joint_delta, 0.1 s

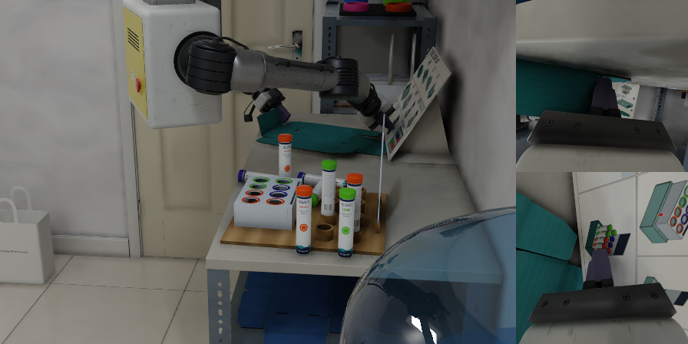R joints 80 -11 -110 47 44 -40 7, 703 154 919, 73 23 -65, 69 -23 69, 0. L joints -4 59 -2 98 100 -55 122, 466 430 893, 49 -62 -62, 78 62 0, 0. Torso joints 359. Base. Camera -374 -1730 1528, 31 89 -34, 94 -33 0

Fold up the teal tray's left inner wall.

R486491499442517538461505 L500499495507497501509500 T499 B500500500
